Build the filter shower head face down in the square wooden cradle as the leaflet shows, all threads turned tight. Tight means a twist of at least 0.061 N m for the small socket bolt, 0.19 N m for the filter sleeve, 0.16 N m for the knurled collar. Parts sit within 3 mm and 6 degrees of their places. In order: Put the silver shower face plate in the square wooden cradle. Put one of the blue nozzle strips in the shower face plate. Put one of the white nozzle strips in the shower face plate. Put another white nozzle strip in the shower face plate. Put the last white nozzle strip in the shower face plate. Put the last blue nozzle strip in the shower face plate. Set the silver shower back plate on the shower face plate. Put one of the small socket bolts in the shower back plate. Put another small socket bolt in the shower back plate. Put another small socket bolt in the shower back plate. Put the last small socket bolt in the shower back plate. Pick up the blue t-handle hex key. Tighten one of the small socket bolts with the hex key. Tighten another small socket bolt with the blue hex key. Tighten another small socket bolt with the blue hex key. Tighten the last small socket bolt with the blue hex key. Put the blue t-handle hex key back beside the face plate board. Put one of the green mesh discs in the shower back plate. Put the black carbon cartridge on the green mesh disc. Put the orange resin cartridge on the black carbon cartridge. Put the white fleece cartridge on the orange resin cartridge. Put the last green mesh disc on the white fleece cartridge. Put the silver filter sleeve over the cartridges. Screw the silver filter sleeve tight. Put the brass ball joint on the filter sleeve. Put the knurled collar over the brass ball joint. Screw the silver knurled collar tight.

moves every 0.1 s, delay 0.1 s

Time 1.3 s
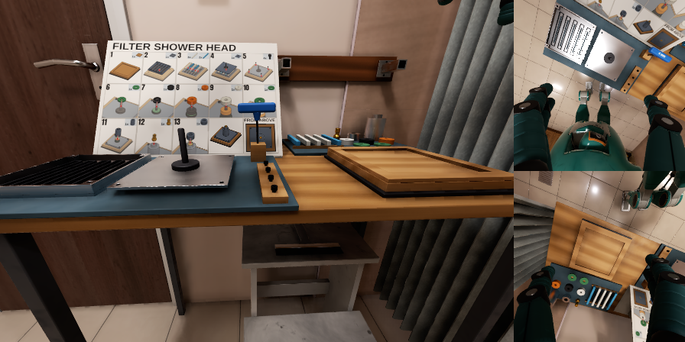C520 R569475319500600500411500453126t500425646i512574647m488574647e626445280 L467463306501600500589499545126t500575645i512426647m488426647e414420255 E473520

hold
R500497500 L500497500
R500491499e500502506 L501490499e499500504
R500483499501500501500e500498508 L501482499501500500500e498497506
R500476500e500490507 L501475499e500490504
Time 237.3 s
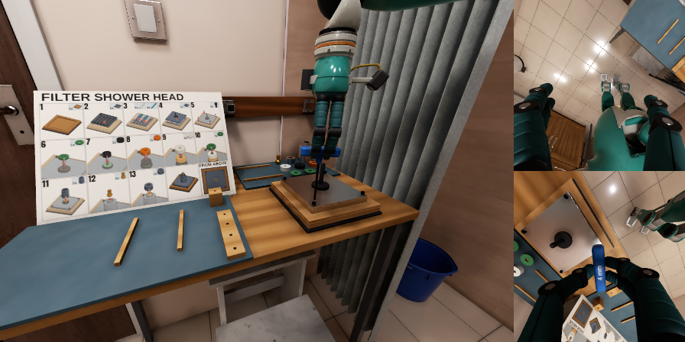C522 R529527334500600499494499400010t500486645i512514646m488514646e603461322 L426469225500600500562500578126t500575645i512426647m488426647e406434157 E448522

R500500498502441500500
R500500498501441500500
R500500498501445500500e502500499
R500499499501465500500
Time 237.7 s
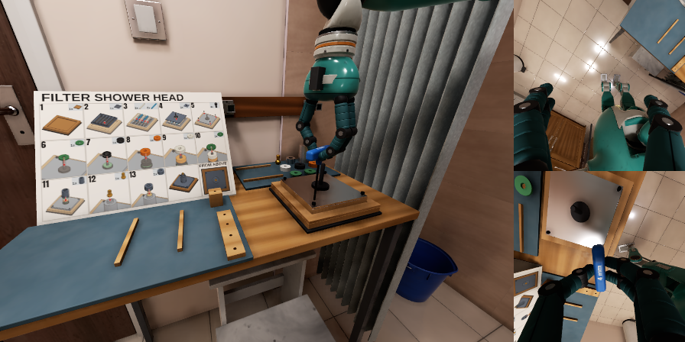C522 R529527333500600500572500431010t500486645i512514646m488514646e603461323 L426470225500600500562500578126t500575645i512426647m488426647e406434157 E448522

R501500500500487500500
R500499500
R500500500
hold
R500503500
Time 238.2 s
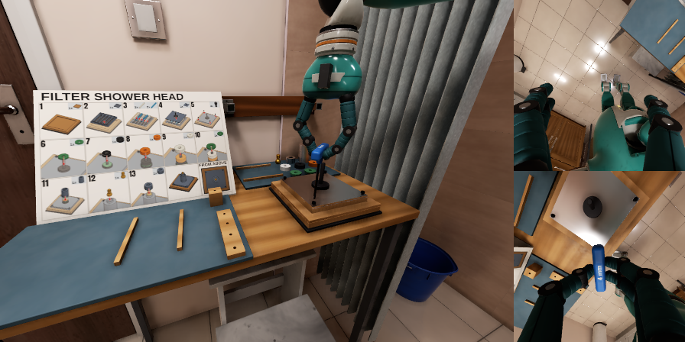C522 R529527333500600500585500447010t500486645i512514646m488514646e603460322 L426469225500600500562499578126t500575645i512426647m488426647e405433157 E448522

R500505499
R500506499
R500505500
hold
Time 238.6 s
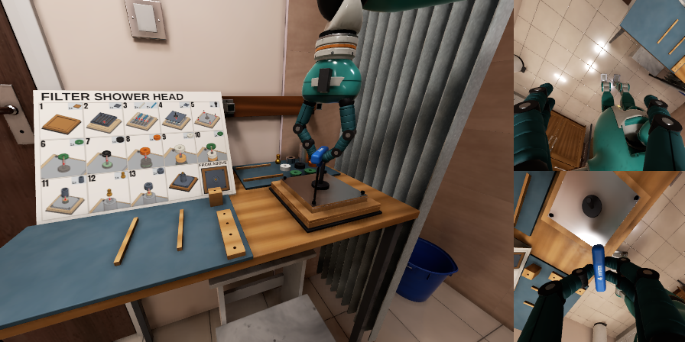C522 R529529332500600500585500447010t500486645i512514646m488514646e603460322 L426469225500600500562500578126t500575645i512426647m488426647e405434157 E448522

hold
hold
R500500501500523500500
R499500501499547500500
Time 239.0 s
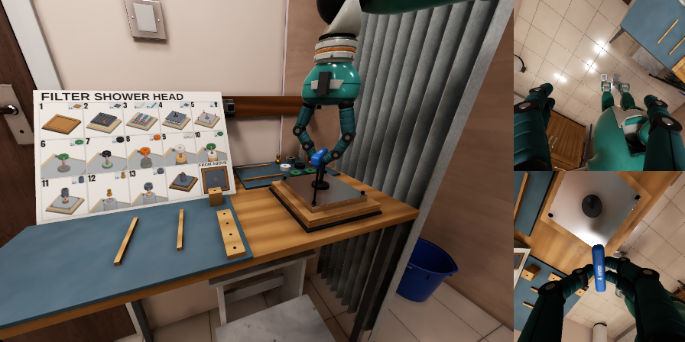C522 R529529333500600500583500444010t500486645i512513646m488514646e603460322 L426469225500600500562500578126t500575645i512426647m488426647e405434157 E448522

R499500502499557500500
R500500502499557499500
R500500502499557499500e500496500
R500501502499557500500
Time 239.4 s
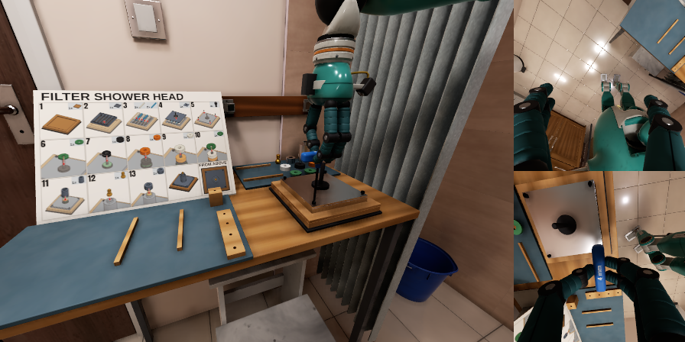C522 R529529333501600500515500401010t500486645i512513646m488514646e603460323 L426469225500600500562500578126t500575645i512426647m488426647e405434157 E448522

R501501502499557500500
R502500501499557500500
R502500501499557500500e501497498
R501500501499557499500
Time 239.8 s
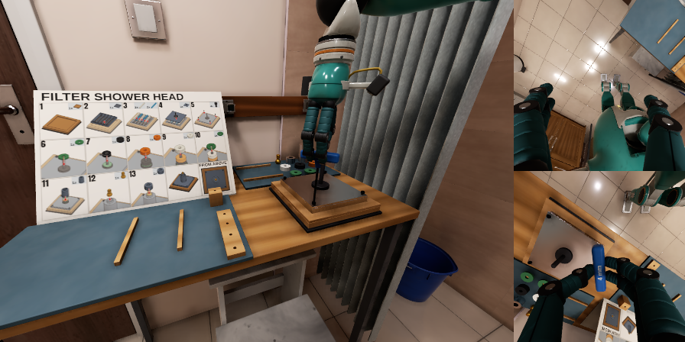C522 R530529334500600500436500423010t500486645i512513646m488514646e603460322 L426469225500600500562499578126t500575645i512426647m488426647e405434157 E448522

R501501500499557499500
R502501500499557500500
R502500500499557500500
R502500500499557500500
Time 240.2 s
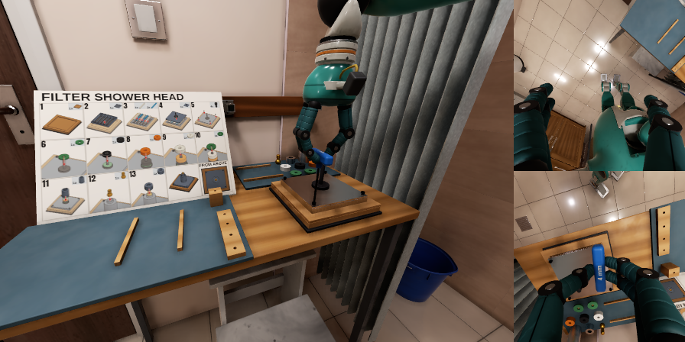C522 R530530334500600500400500496010t500486645i512513646m488514646e604460322 L426469225500600500562499578126t500575645i512426647m488426647e406434157 E448522

R501501499499558500500
R501501498499558500500
R501500498499557500500e502498498
R501501499499557500500
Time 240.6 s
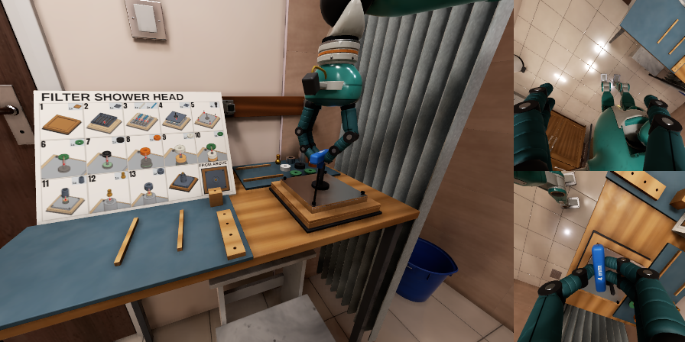C522 R531530334500600500431500573010t500486645i512513646m488514646e604461322 L426469225500600500562499578126t500575645i512426647m488426647e406434157 E448522

R500501498499557500500
R500500498499557500500
R500501498499557500500
R499501499499557500500
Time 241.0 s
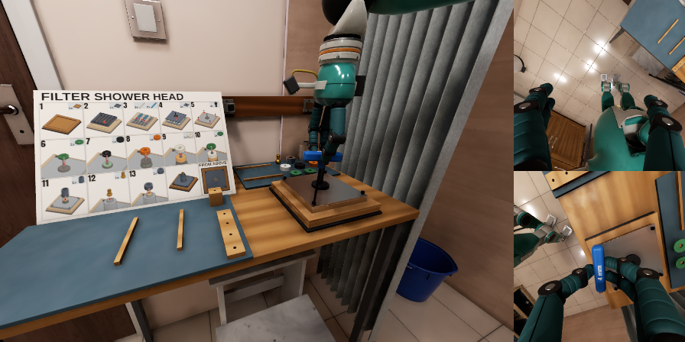C522 R531530333500600500508500600010t500486645i512513646m488514646e605460321 L426469225500600500562499578126t500575645i512426647m488426647e405434157 E448522

R499500499499557500500e498495500
R498501499499558499500
R498501499499558499500
R498501500499551500500
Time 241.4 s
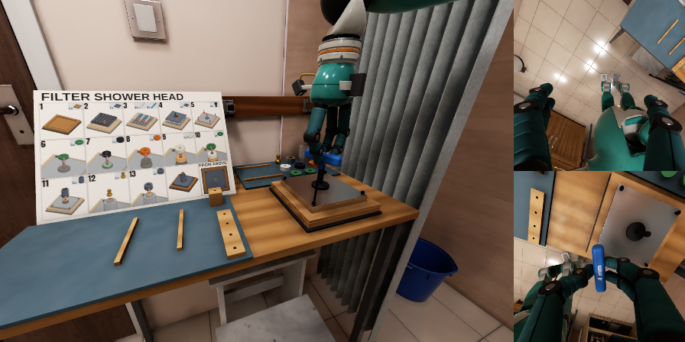C522 R530530332500600500581500559010t500486645i512513646m488514646e604459321 L426469225500600500562499578126t500575645i512426647m488426647e406434157 E448522

R500501500500519500500
R501500500500487500500
R501497500500482500500
R500495501500488500500
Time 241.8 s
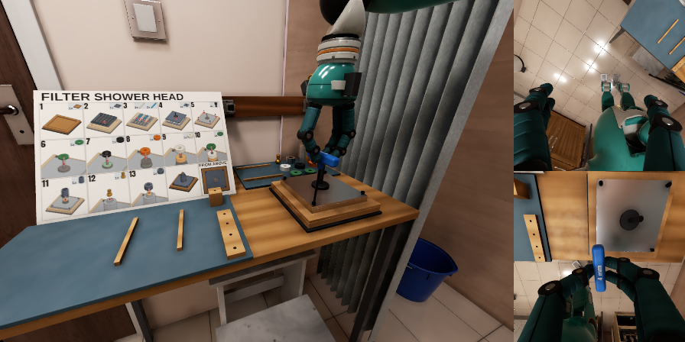C522 R530530332500600500590500545010t500486645i512513646m488514646e604459322 L426469225500600500562499578126t500575645i512426647m488426647e405434157 E448522

R500496501501474501500
R501498501501454501500e502500498
R502499501501444500500
R501500501501442500500
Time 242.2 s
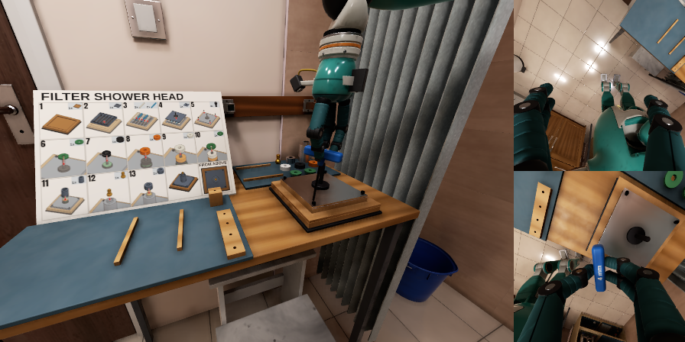C522 R531528332500600500558500581010t500486645i512513646m488514646e604459321 L426469225500600500562500578126t500575645i512426647m488426647e405433157 E448522

R500500502501441500500
R501500502501441500500
R500499502501441501500e502500499
R500500501501441501500
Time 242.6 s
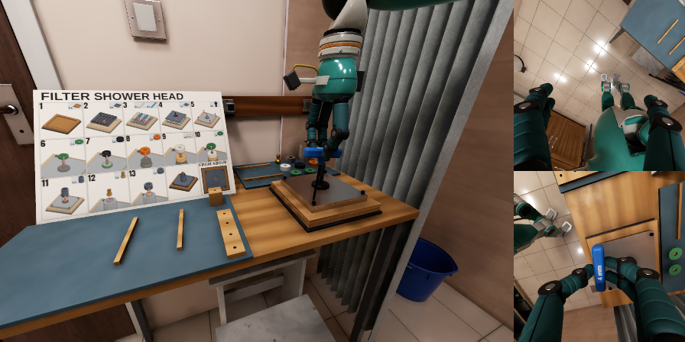C522 R531528333500600500476500597010t500486645i512513646m488514646e605460321 L426469225500600500562499578126t500575645i512426647m488426647e405433157 E448522

R500500501501441500500
R499500502501441500500
R498499502501441500500
R498499501501441500500e496497502
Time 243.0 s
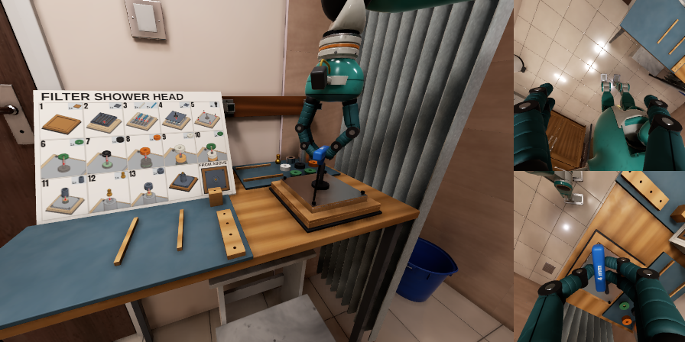C522 R531528334499600500410500544010t500486645i512513646m488514646e605461321 L426469225500600500562500578126t500575645i512426647m488426647e405434157 E448522

R499500500501441500500
R499500500501441500500
R498500500501441501500
R498500500501442501500e497498501
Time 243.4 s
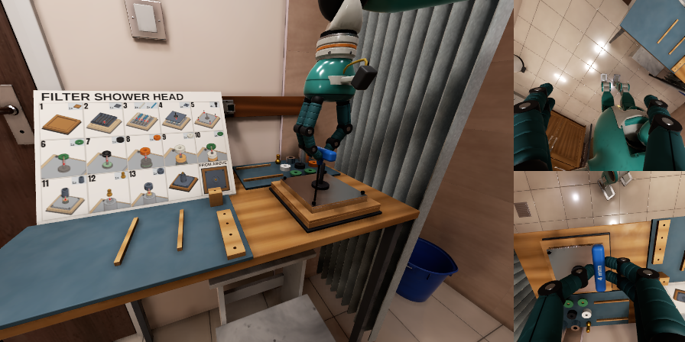C522 R530528334500600500409500459010t500486645i512513646m488514646e604461322 L426469225500600500562499578126t500575645i512426647m488426647e405434157 E448522

R499500499501441500500
R499499499501441500500
R498500498501441500500
R499500498501441500500
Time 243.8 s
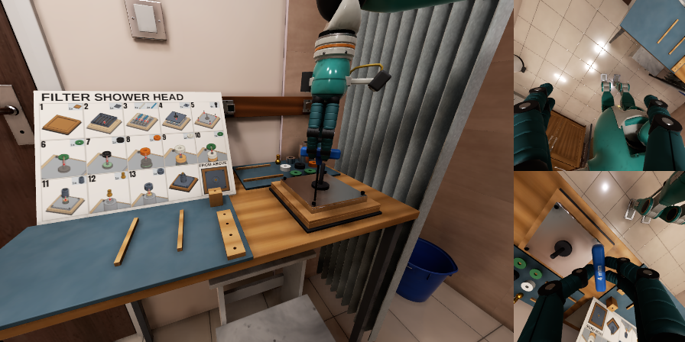C522 R530528334500600499472500404010t500486645i512513646m488514646e603460322 L426469225500600500562500578126t500575645i512426647m488426647e406434157 E448522

R500500498501441500500e500499500
R500499498501441501500
R500499498501441501500
R501500499501445500500
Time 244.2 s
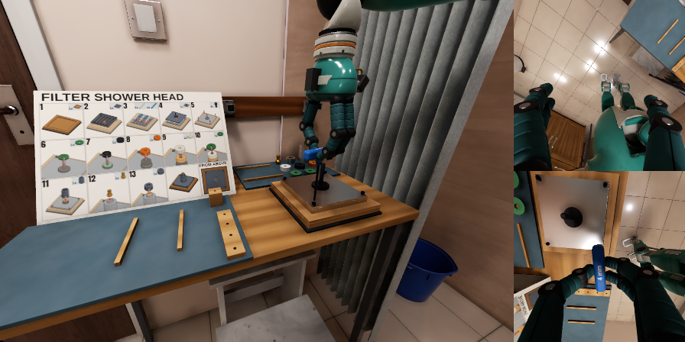C522 R529528333500600500556500417010t500486645i512513646m488514646e603461323 L426469225500600500562499578126t500575645i512426647m488426647e406434157 E448522

R501500499501465500500
R500500500500487500500
Re498496500
hold
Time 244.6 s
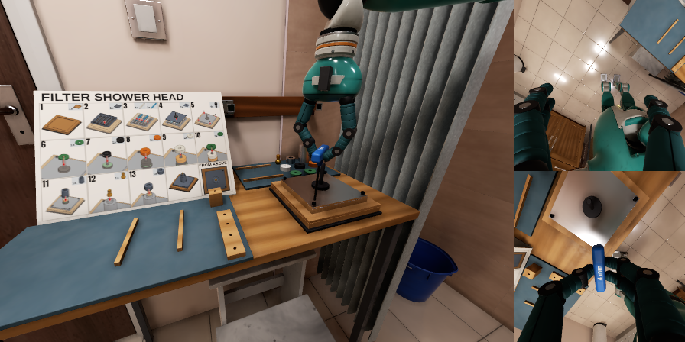C522 R530528333501600500585500447010t500486645i512513646m488514646e603462323 L426469225500600500562500578126t500575645i512426647m488426647e406434157 E448522

hold
R500501499
R500503499
R500505499
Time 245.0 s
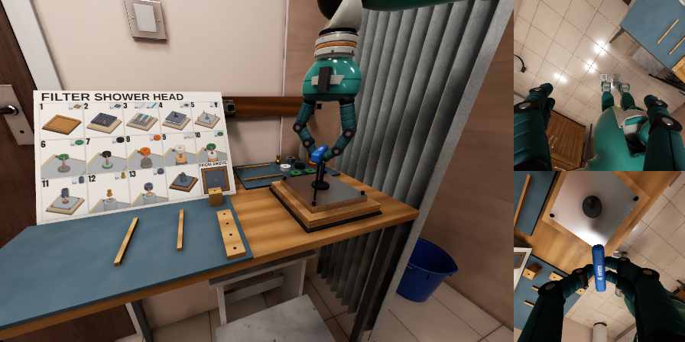C522 R529528332500600500585500447010t500486645i512513646m488514646e603461322 L426469225500600500562500578126t500575645i512426647m488426647e406434157 E448522

R500505500
R500503500
hold
hold
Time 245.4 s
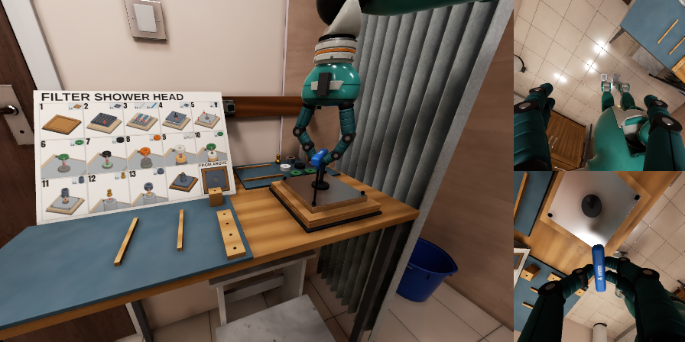C522 R529530332501600500585500447010t500486645i512513646m488514646e603461323 L426469225500600500562500578126t500575645i512426647m488426647e406434157 E448522

R499500501500523500500
R499500501499547500500
R499500502499556500500
R500500502499557500500e498498500
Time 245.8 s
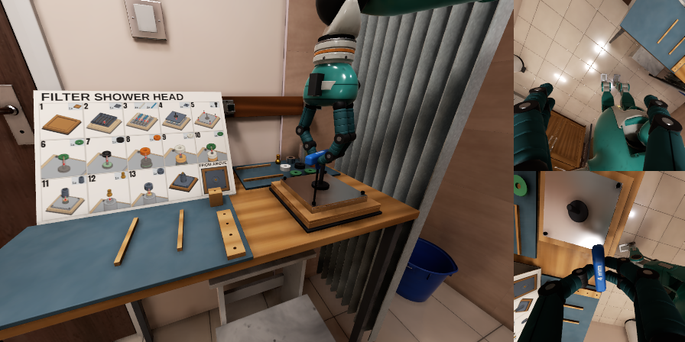C522 R529530333500600500554500416010t500486645i512513646m488514646e603461323 L426469225500600500562499578126t500575645i512426647m488426647e406434157 E448522

R500500502499557500500
R501500502499557500500
R501500502499557500500
R501500502498557500500e500499499
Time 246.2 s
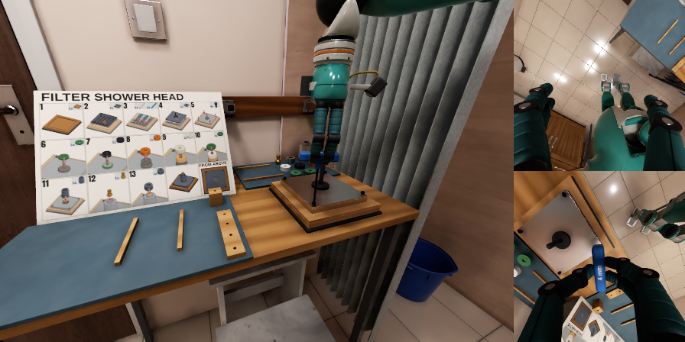C522 R529530334500600500474500404010t500486645i512513646m488514646e603461323 L426469225500600500562499578126t500575645i512426647m488426647e406434157 E448522

R502500501498557500500
R502500501499557500500
R502500501499557500500
R502500500499557500500e502499498
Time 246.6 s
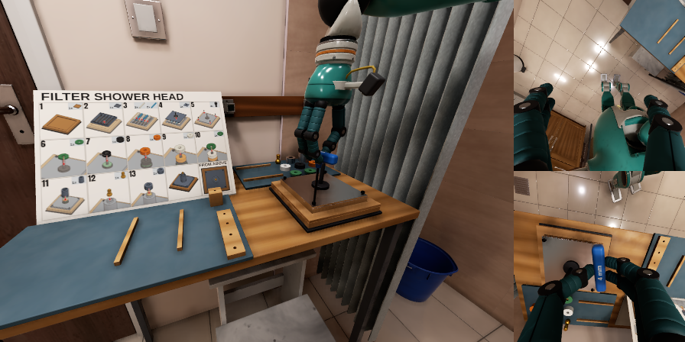C522 R530530334499600500410499456010t500486645i512513646m488514646e604461322 L426469225500600500562499578126t500575645i512426647m488426647e405434157 E448522

R502500499499557500500
R502500499498557500500
R502499499498557500500
R501500499499557500500
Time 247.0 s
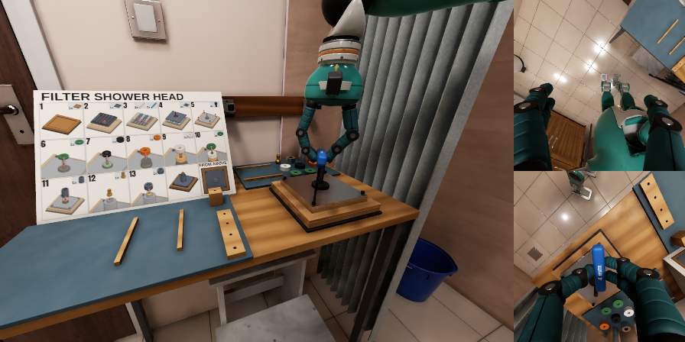C522 R531530334499600500407499538010t500486645i512513646m488514646e605461321 L426469225500600500562499578126t500575645i512426647m488426647e406434157 E448522

R501500498499557500500e499498499
R501499497499557500500
R500499498499557500500
R499500498499557500500
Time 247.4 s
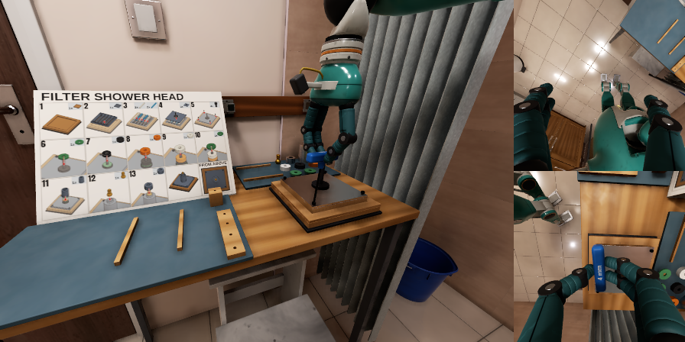C522 R531530333499600501467499594010t500486645i512513646m488514646e606461321 L426469225500600500562499578126t500575645i512426647m488426647e406434157 E448522

R499500498498557500500
R499499498498557500500e498494500
R499500499499557500500
R498500499499557499500
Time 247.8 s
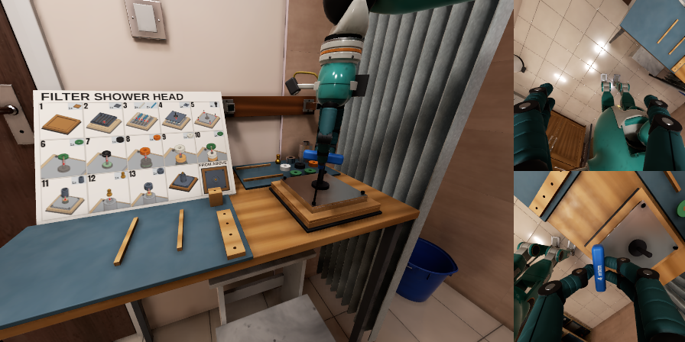C522 R531530332499600501548500588010t500486645i512513646m488514646e605460321 L426469225500600500562500578126t500575645i512426647m488426647e405434157 E448522

R498499499499558500500
R498499500499551500500i500482491m500485494
R499500500500519500500
R500499500500487500500
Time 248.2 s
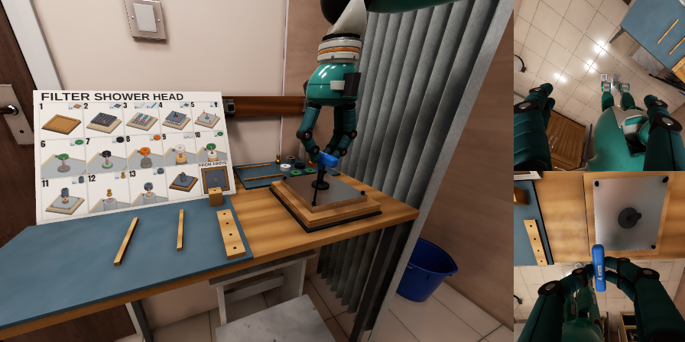C522 R530530332500600501595500532010t500486645i512513646m488514646e604459321 L426469225500600500562500578126t500575645i512426647m488426647e405434157 E448522

R501496500500483500500
R501494500500489500500
R501496500501474500500
R502499500501454500500e502499498
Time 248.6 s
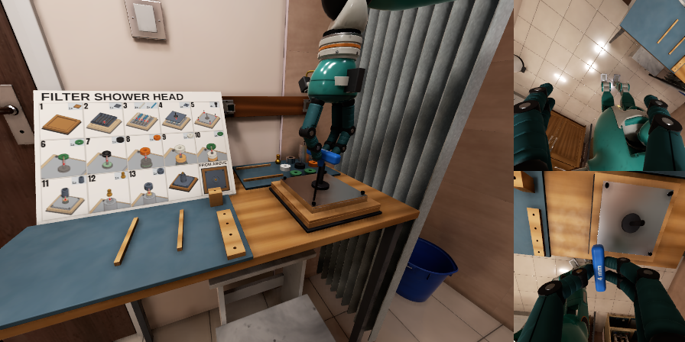C522 R530528332500600501585500553010t500486645i512513646m488514646e604460321 L426469225500600500562500578126t500575645i512426647m488426647e406434157 E448522

R502500501501444500500
R501499502501441500500
R501499502501441500500
R501500502501441500500
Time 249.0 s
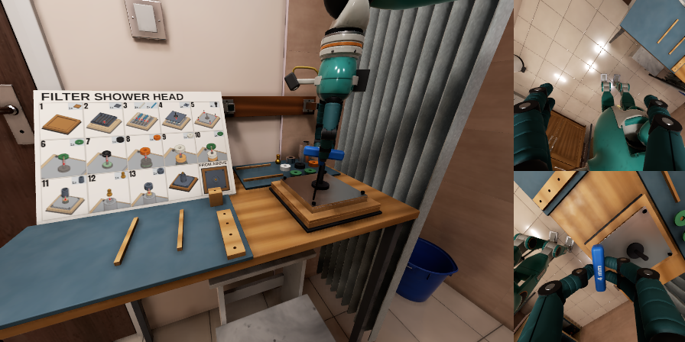C522 R531528333500600501518499598010t500486645i512513646m488514646e605460321 L426469225500600500562499578126t500575645i512426647m488426647e405434157 E448522

R500500502501441500500
R500500502501441501500e501500499
R499500502501441501500
R499500502501441500500
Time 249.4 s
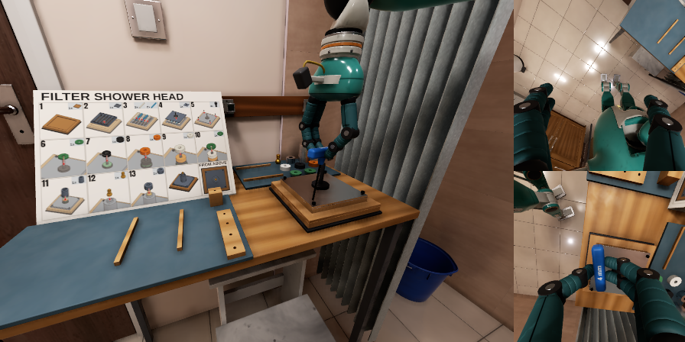C522 R531528333499600500437499577010t500486645i512513646m488514646e606461321 L426469225500600500562499578126t500575645i512426647m488426647e405433157 E448522

R498499502502441500500
R498499501502441500500
R498500501501441500500e497497502
R498500500501441500500
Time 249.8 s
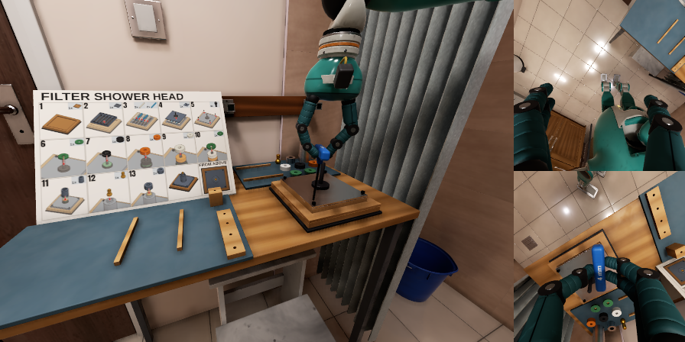C522 R530528334499600500400499501010t500486645i512513646m488514646e605462321 L426469225500600500562500578126t500575645i512426647m488426647e405434157 E448522

R498500500501441500500
R498500499501441500500
R498499499501441500500e499498501
R499500498501441500500
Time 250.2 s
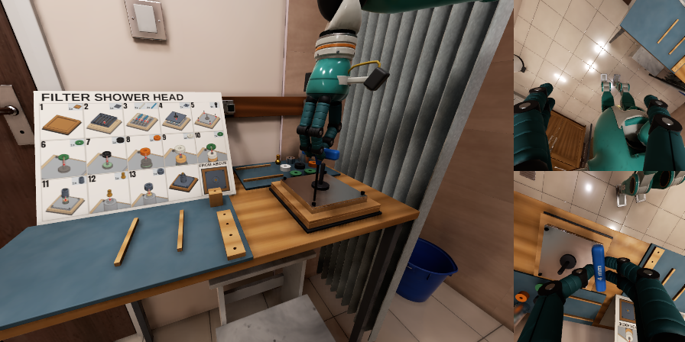C522 R530528334500600499435499424010t500486645i512513646m488514646e604461322 L426469225500600500562500578126t500575645i512426647m488426647e406434157 E448522

R499500498501442500500
R498499498501441501500
R499500498501441501500e500499500
R500500498502441500500
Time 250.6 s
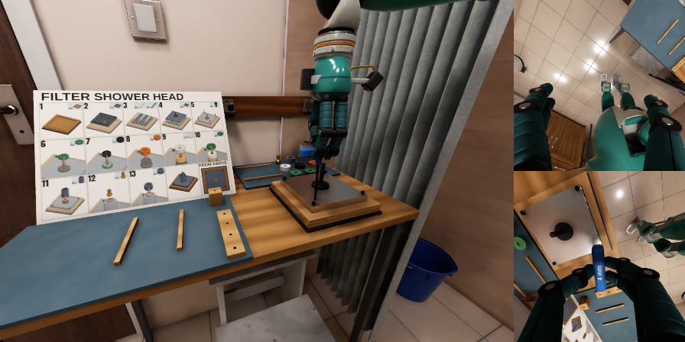C522 R529527333500600499516499401010t500486645i512513646m488514646e603461323 L426469225500600500562499578126t500575645i512426647m488426647e405434157 E448522

R501499498502441500500
R501499498501445500500
R501500499500466500500
R500500500500487500500
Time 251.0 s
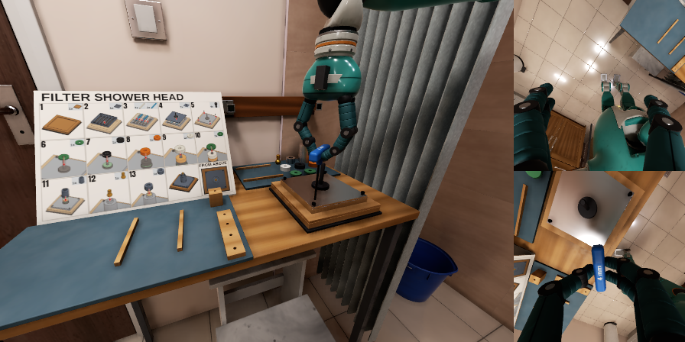C522 R529527332500600500583500444010t500486645i512513646m488514646e603462323 L426469225500600500562500578126t500575645i512426647m488426647e406434157 E448522

R500500500
hold
hold
R501503502
R501506504
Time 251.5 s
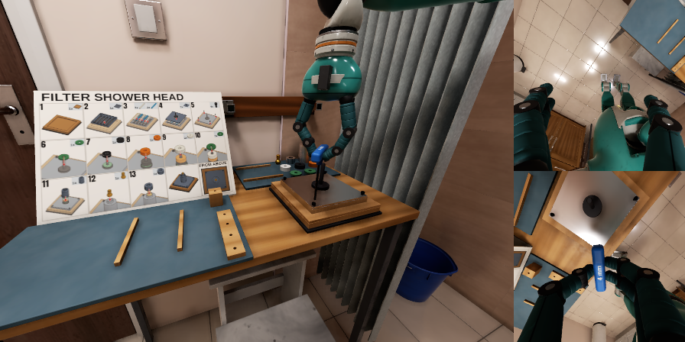C522 R529528332501600500585500448010t500486645i512513646m488514646e603462323 L426469225500600500562499578126t500575645i512426647m488426647e406434157 E448522

R501506504
R500505502
R500503500
Re501497499
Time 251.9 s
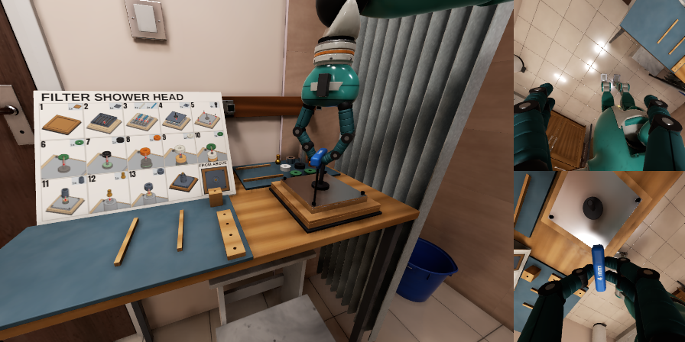C522 R530530334501600500585499448010t500486645i512513646m488514646e603462323 L426469225500600500562500578126t500575645i512426647m488426647e406434157 E448522

hold
hold
hold
hold
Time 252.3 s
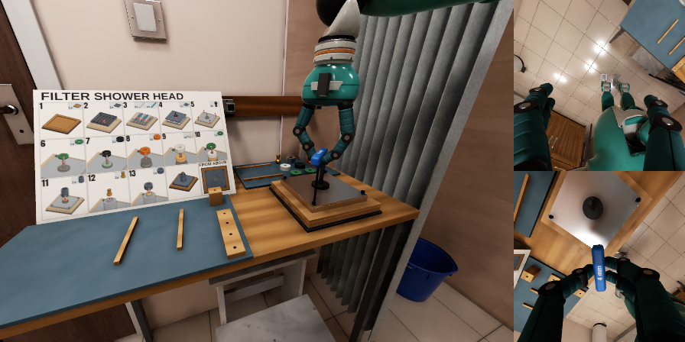C522 R530530334500600500585500448010t500486645i512513646m488514646e603461323 L426469225500600500562499578126t500575645i512426647m488426647e405433157 E448522

R500500500500523500500
R501500501499546500500
R501500501499555500500
R501500501499557500500e501498499
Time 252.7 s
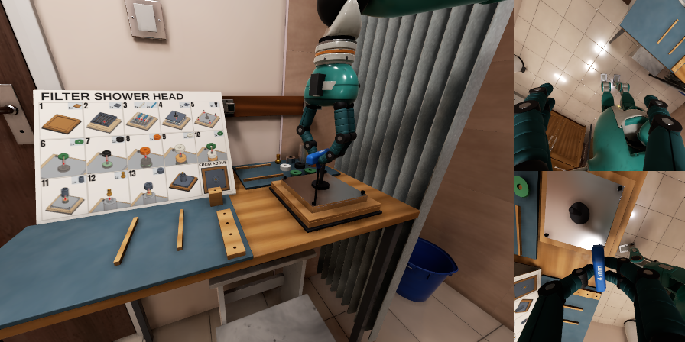C522 R530530334500600500555500417010t500486645i512513646m488514646e603461322 L426469225500600500562499578126t500575645i512426647m488426647e405433157 E448522

R501500500499557500500
R502500500499556500500
R502500500498556500500
R501500499498557500500
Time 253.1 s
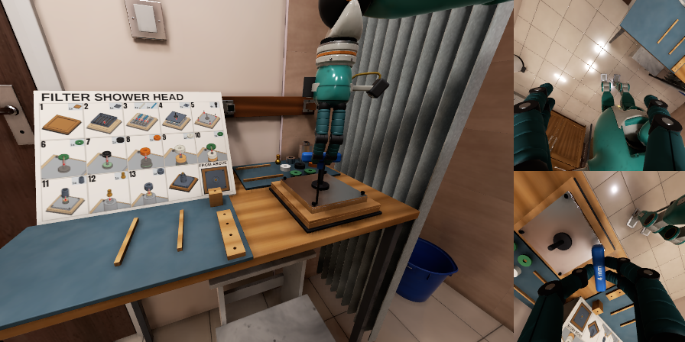C522 R531530334500600500475500403010t500486645i512513646m488514646e604462322 L426469225500600500562500578126t500575645i512426647m488426647e406434157 E448522

R501500499499557499500e501497499
R501500499499556499500
R500500499499556500500
R500499499499557500500
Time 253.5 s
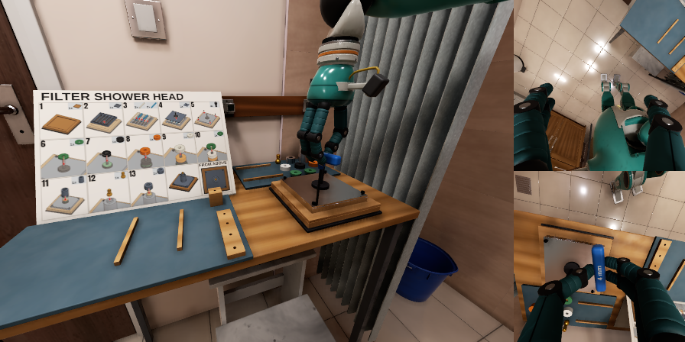C522 R531530333500600500411500454010t500486645i512513646m488514646e604461322 L426469225500600500562499578126t500575645i512426647m488426647e405434157 E448522

R500500498499557500500
R500500498499556500500e501497499
R500500499499556500500
R500500499499557500500
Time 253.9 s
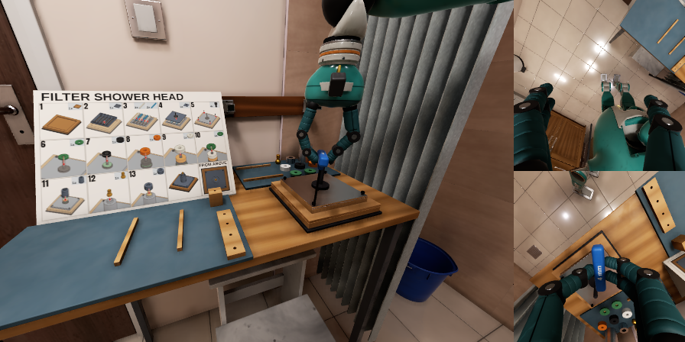C522 R531530333499600500406499535010t500486645i512513646m488514646e605462321 L426469225500600500562500578126t500575645i512426647m488426647e406434157 E448522

R499500499499557500500
R498499499499557500500
R499500500499556500500
R499500500499552500500e498495500
